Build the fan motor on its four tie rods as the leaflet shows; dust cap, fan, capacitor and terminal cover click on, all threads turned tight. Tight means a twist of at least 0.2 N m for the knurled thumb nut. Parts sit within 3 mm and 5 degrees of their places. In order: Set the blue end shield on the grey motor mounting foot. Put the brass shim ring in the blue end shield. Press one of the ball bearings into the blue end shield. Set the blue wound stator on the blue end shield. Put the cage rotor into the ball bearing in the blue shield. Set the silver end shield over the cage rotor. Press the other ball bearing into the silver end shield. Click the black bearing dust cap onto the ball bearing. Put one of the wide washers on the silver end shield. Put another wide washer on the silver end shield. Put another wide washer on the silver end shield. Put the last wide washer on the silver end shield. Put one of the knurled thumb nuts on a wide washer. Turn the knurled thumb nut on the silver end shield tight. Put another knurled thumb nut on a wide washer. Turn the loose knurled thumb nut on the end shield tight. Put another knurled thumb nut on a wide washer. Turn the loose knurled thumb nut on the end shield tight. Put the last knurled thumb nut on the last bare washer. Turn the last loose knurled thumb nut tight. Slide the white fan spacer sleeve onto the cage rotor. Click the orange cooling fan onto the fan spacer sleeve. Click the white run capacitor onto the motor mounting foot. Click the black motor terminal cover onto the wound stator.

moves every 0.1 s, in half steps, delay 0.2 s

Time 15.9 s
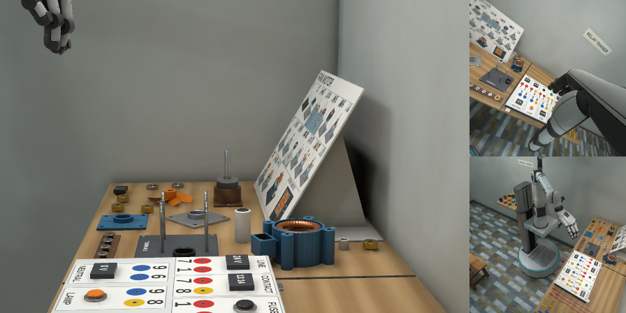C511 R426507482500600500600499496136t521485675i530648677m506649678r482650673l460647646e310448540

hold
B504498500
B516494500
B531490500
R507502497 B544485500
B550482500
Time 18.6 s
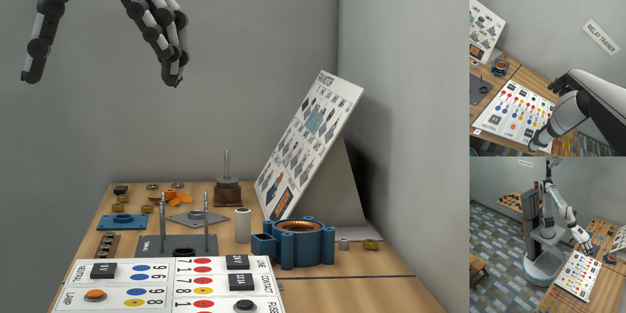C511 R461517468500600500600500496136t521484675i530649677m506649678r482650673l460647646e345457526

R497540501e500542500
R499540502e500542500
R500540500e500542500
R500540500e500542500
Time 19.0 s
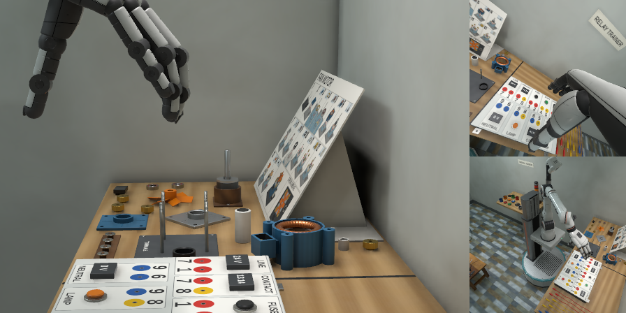C511 R461527468500600500600500496136t521484675i530649677m506649678r482650673l460647646e345466526

R500538500e500540500
R500538500e500540500
R498538499e500540500
R498540499e500542500
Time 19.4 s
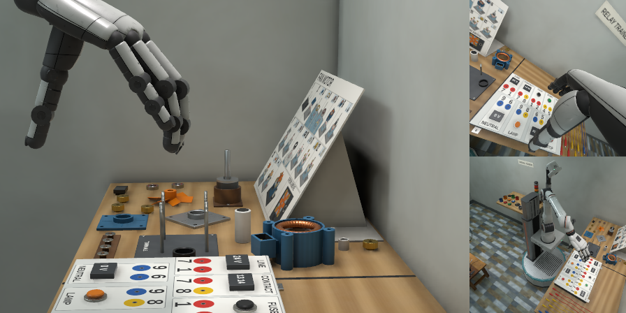C511 R461535468500600500600500496136t521484675i530649677m506649678r482650673l460647646e345475526

R500538500e500542500
R500530500e500542500
R499516502e500528500
hold
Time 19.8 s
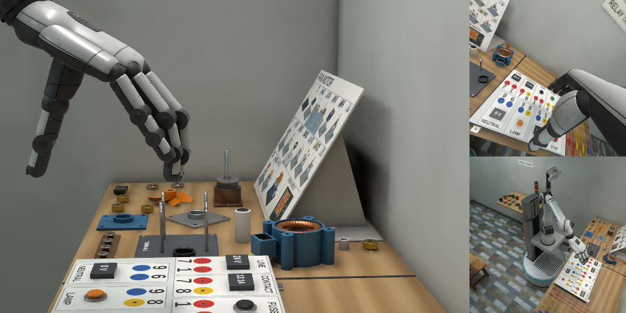C511 R461544468501600500600499496136t521484675i530648677m506649678r482650673l460647646e345484526

R500498500
hold
hold
hold
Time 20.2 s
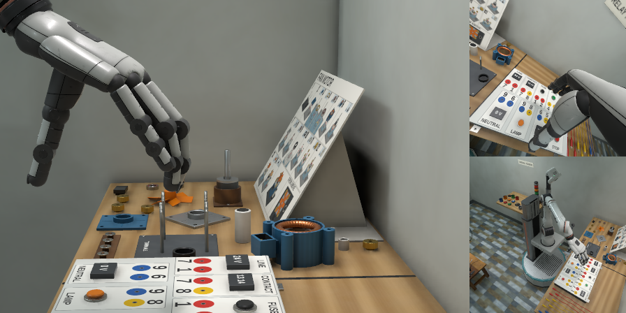C511 R461546468501600500600499496136t521484675i530649677m506649678r482650673l460647646e345487526

hold
Ri498500500m500482499r500493501l500499500
Ri495500500m500444486r500461498l502479508
Ri493500499m502422452r502417467l507436502
Ri494500499m503441433r503422431l510414467
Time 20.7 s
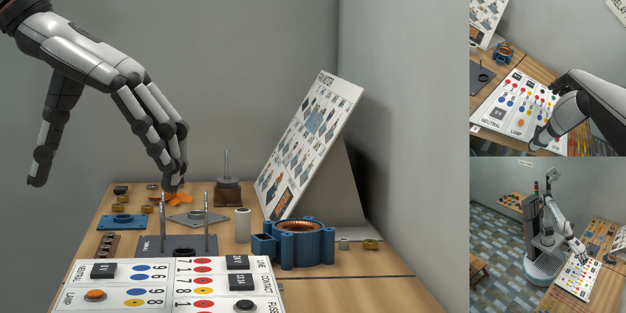C511 R461546468500600500600500496136t521484675i529649677m506644678r482648673l460646646e345487526

Rm503475449r502459431l506439435
Rr501493461l502480443
Rm500499494r501500488l500500474
Rr501500497l501499495
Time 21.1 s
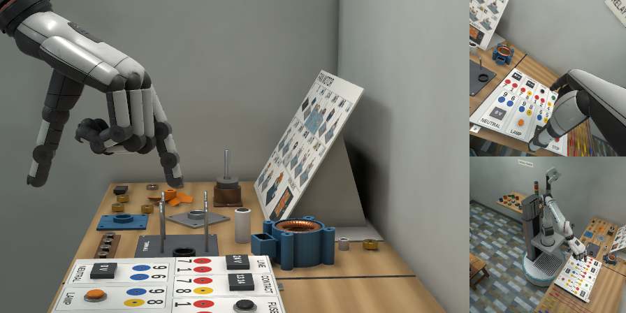C511 R461546468501600500600499496100t521484675i522648676m509562609r485557601l469553600e345487526

Rm500500499r500500498l501500497
Rl501501498
hold
Rl500501499
hold
R499498504t500504501i500489502
R501494516t500509501i500483502
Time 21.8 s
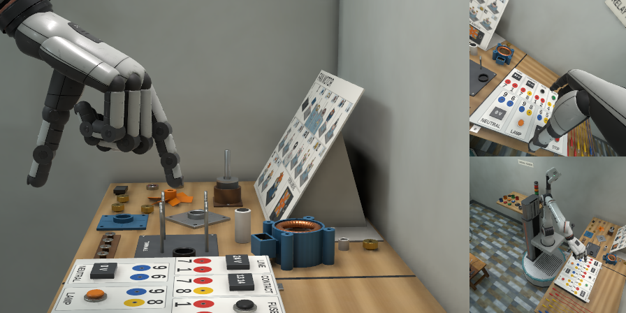C511 R461546468500600500600500496100t521484675i521648676m509562605r486557594l469555585e345487526

R506492531500502500500t500511501i500483501
R509498550t500513500i500487500
R511506568500502500500t500512500i500487500
R513514580500502500500t500512500i500487500l501500500
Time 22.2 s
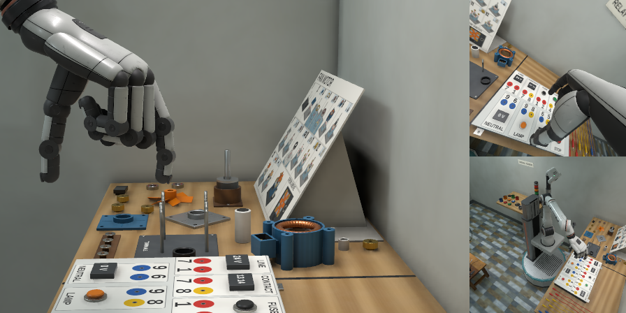C511 R462545471500600500600500495082t522493677i522631678m509562605r485557594l469556585e343488526

R516518586500504500500t500513500i500487495
R516522586t500512500i500488487
R516522586501502498500t500510500i502488480
R513522582501504498500t500509495i502490485
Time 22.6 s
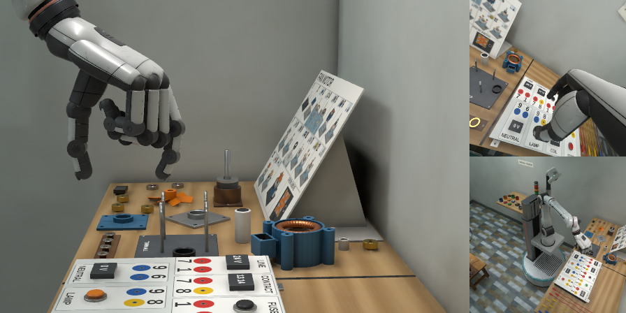C511 R464548488500600499600500493057t522510677i522613676m509562605r485557594l470556585e337489526

R512524584t500510487i501497493
R508526586503502499500t501510483i500498499
R505524584503502499500t501507485
R501526586503504499500t501504491
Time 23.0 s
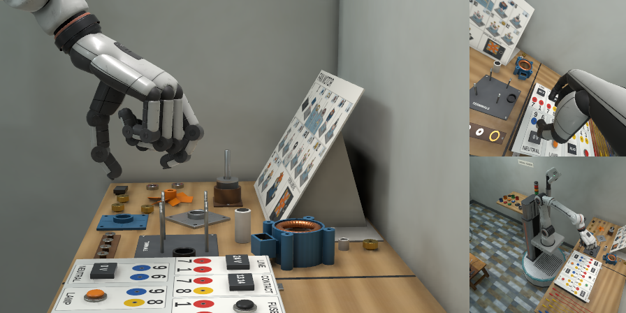C511 R468553506500600499600500491035t522524671i524599657m509562605r485557594l470556585e332490522

R500524585501504498500t500503496
R495526584t500503499
R492526585502502501500t500501502i501497499r500500499
R489526582502504501500t500498502i500500499
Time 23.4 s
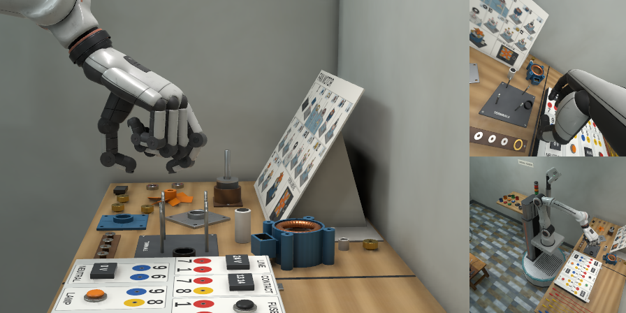C511 R468559525500600500599500488027t523532655i524599657m509562605r485557594l470556585e332490516

R485526585t500499500i500499500
R482524582503502499500t501506497i501495498m500500497r500501497l500500498
R477526582503504499500t501512496i502489497m500499495r500500496l501500496
R474526579t500501499i499502501m500500499r500500499l501500500
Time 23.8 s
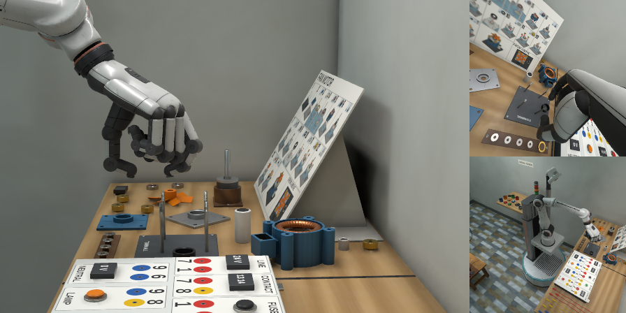C511 R465565546500600499599500486026t523533656i524597656m509562605r486557593l470556584e335489511

R470526582502502501500m500500503r500500503l500500502
R470526582502502501500i499507502r500500503
R471526577502504501500
R469530576i500501500
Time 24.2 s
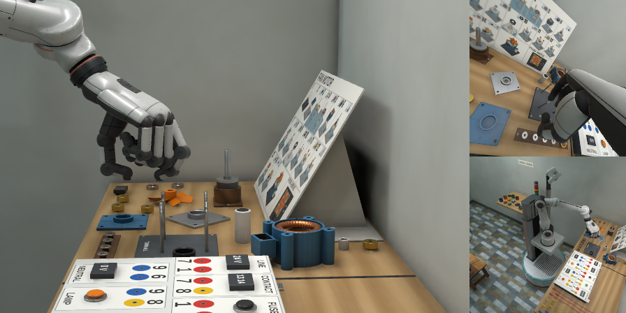C511 R459571564501600499599499483022t523536654i524597656m509562604r486557593l470556584e340488508

R470534574502502501500
R471540573502502501500
R473546567503504502500
R480550550
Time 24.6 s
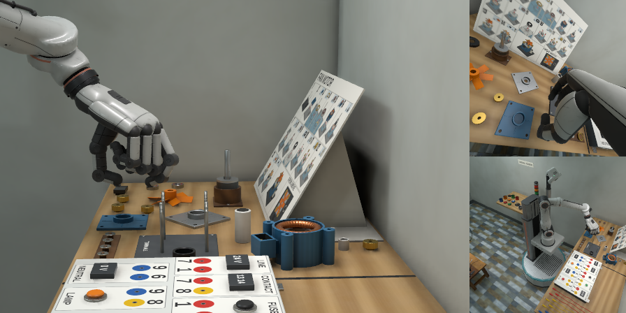C511 R454577578501600499598499481024t523535654i524598657m509562605r486557594l469556584e348487510

R487548532
R494538515502500501500
R498524503
R498512499
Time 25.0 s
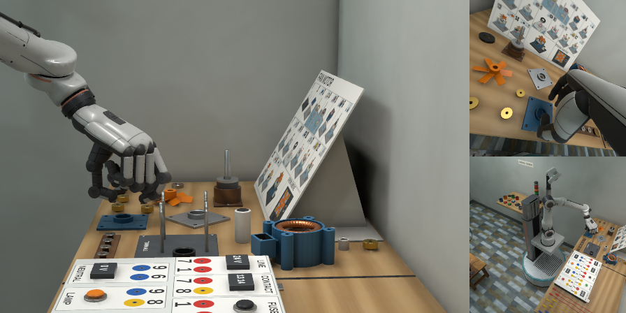C511 R449588591500600500598500479024t523535655i524598657m509562605r486557594l469556584e355486517

hold
hold
hold
hold
hold
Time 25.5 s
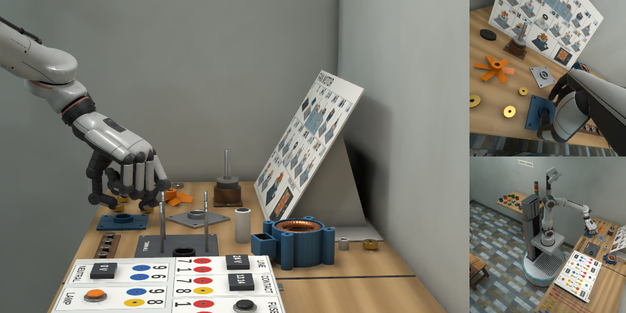C511 R449591591500600500598500478024t523535655i524598657m509562605r486557594l469556584e356486519

hold
R499498497
hold
R498498496
hold
R499498497
hold
R496504499
R492512502501500498500
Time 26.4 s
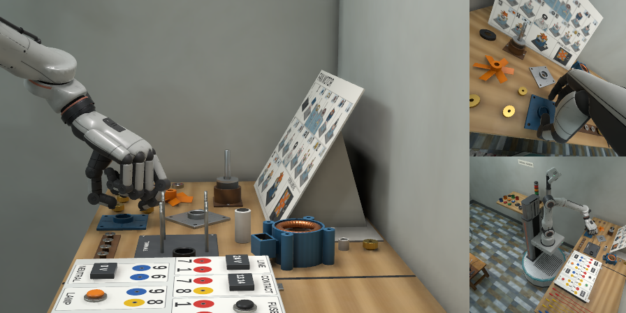C511 R449591591500600500598500478024t523535655i524598657m509562605r486557594l469556584e356486518

R492518502
R496518499
R499512497
hold
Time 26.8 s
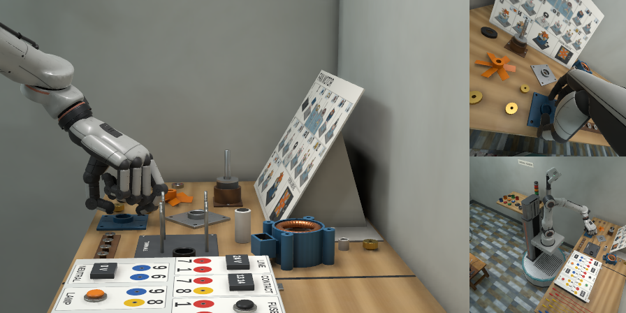C511 R447594591500600501598500478024t523535655i524598657m509562605r486557594l469556584e356486518

hold
Rt501502500i500499500
Rt501506500i500495500
hold
Ri501495500
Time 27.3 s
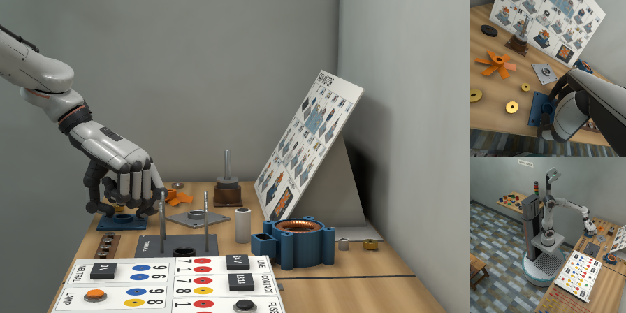C511 R448595591500600501598500479023t523536655i524598657m509562605r486557594l469556584e356486519

Rt500497500i501495500
Ri501495500
Rt500501499i500497498
Ri500498498m500500498r500501498l501500498
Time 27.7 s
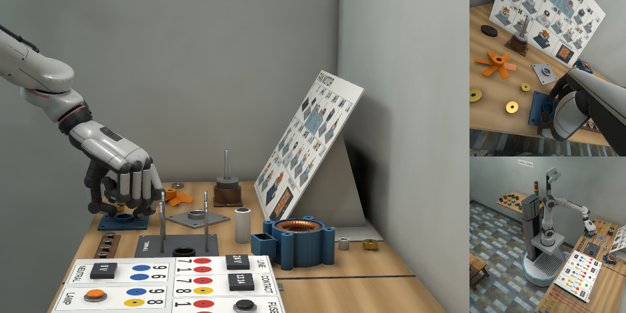C511 R448595591500600501598500479017t524539655i525591657m509562605r486557594l469556584e356486519

Rt500506499i500496499m500500496r500501497l501500497
Rm500500496r500501496l501501497
Rt501507499i501495499m500500496r500501496l500501497
Rt501508498i501494498m500500497
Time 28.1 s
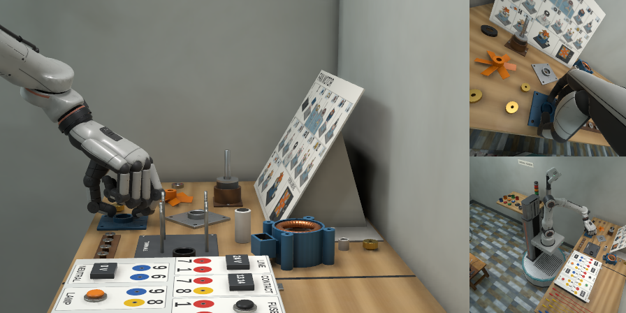C511 R448595591500600501598500479016t524538655i525590656m509562602r486558591l470556582e356486519

Rt501508497i501493497m500500497r500500498l500500498
Rt501509497i501492497r500500498
hold
Rt501510496i502491496m500501498r500501498l501500499
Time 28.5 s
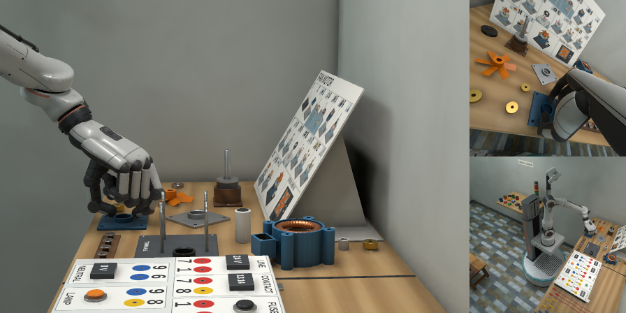C511 R448595591500600501598500479016t524539655i525590657m509562598r486558587l469557579e356486519

R498498499
R500494500t501511496i502490496r500501498l501501498
R501480498
R502462497t501512495i502489495m500500498r499501498
R506436487
R515416479500502500500t501514495i502488495m500500498l500500499
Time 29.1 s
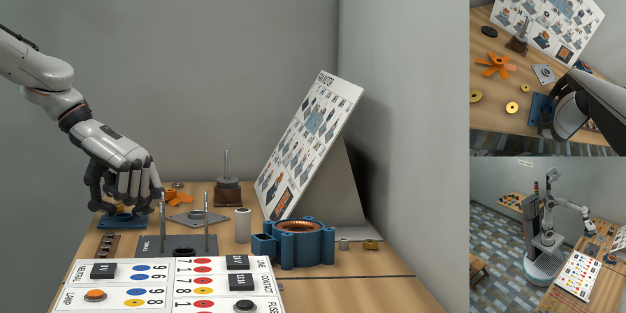C511 R448593591500600501598500478016t524539655i525590657m509563596r486559585l470558577e356486518

R527412461
R542420444t501515495i502486494m500500498r500501498l500500499
R549434429
R555444424t501516494i502485493r500501498l501501498
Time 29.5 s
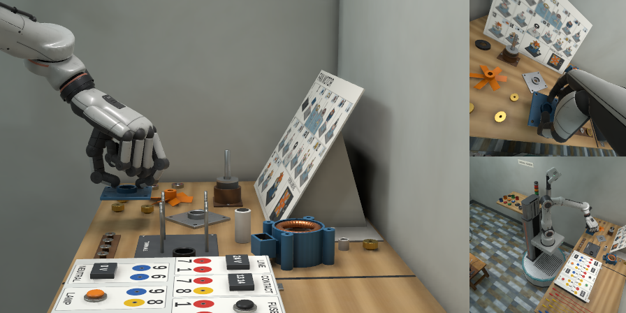C511 R451577586501600501597500478016t524539655i526590657m509563593r486559583l469558576e351487513

R558456421498500499500
R561460416t501517493i502484492m500501499
R559472415
R562480414t502518492i503483492m500501498r500501498l500500499
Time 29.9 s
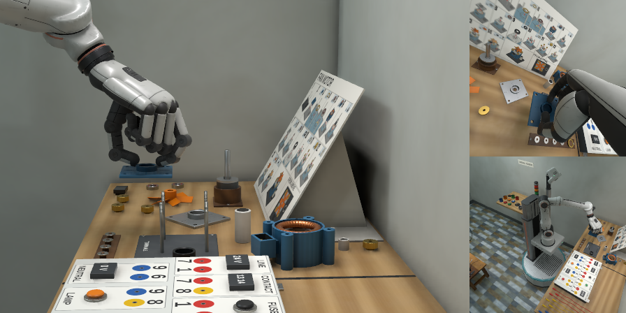C511 R463565571500600501598500478016t524539656i526590657m509563592r486560581l469559574e347487511

R553500427
R540520442
R523534467
R509536487
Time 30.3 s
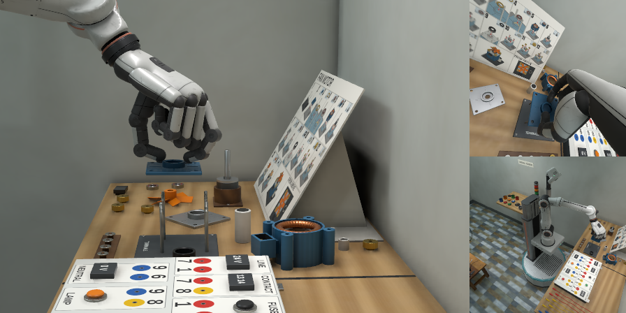C511 R474561555500600501598500478016t524539656i526590657m509564590r486561580l469559573e348487514

R499524497
R498510499
hold
hold
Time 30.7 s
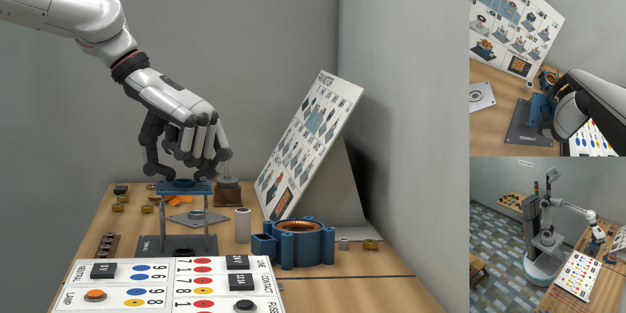C511 R479568549500600501598500478016t524539656i526590657m509564590r486561580l469559573e350487516

hold
hold
R500506500500504500500
R501512498500508500500
R499516497500506500500
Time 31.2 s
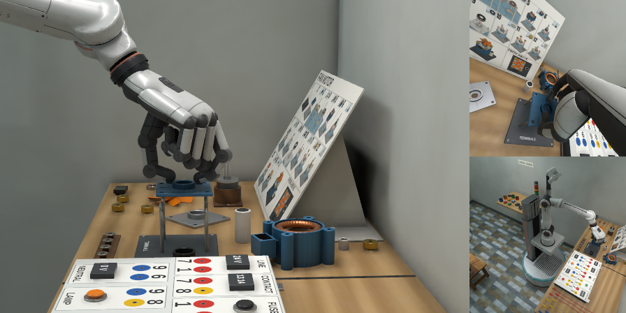C511 R479568549501600500598499478016t524539656i526590657m509564590r486561580l469559573e350487516

R498514499
R498508499
hold
R498498499
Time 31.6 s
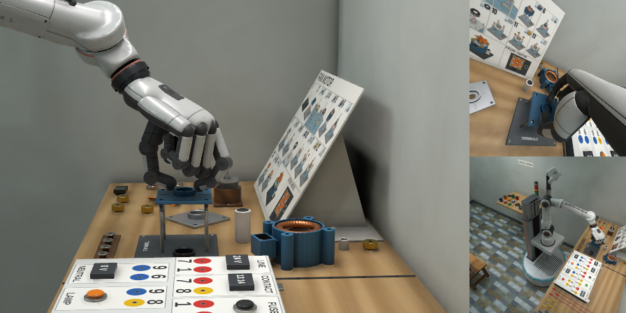C511 R479572549501600500597499474016t524539656i526590657m509564590r486561580l469559573e351487516

hold
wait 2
R498512499
R498528499
R499538497
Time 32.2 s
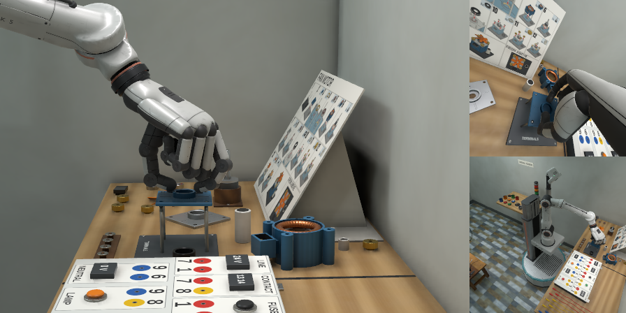C511 R479572549501600500597499474016t524539656i526590657m509564590r486561580l469559573e351487516

R501536498
R498538499
R498540499
R498542499
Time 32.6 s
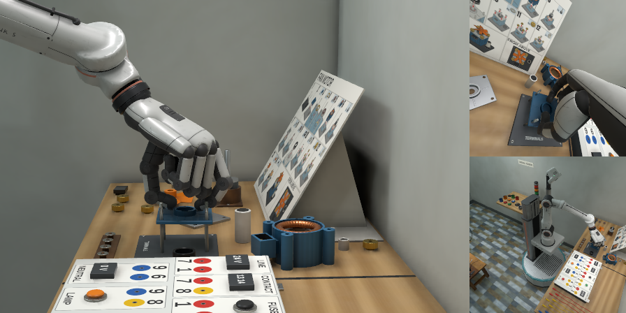C511 R479581549501600500597500474016t524539656i526590657m509564590r486561580l469559573e353486517

R499546494
R499540494
R499536494
R500522493
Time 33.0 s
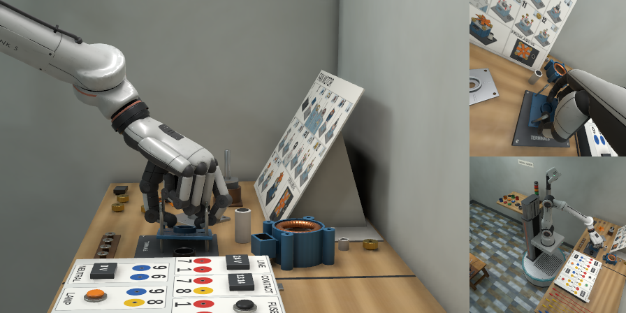C511 R479588550502600499597498475016t524540655i526590658m509563588r486561580l469559573e355486518

hold
hold
R500510493
R502512494
